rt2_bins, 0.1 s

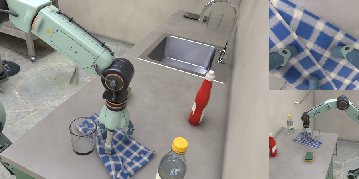R 552 97 925, -1 0 -100, 96 -29 0, 62, tips 0 -39 147, 34 19 146, -34 19 146. Camera 759 -344 1469, -28 78 -56, 91 40 11

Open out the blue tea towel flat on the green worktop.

0 128 128 128 128 128 128 144 128 128 128 128 128 128 128 128 128
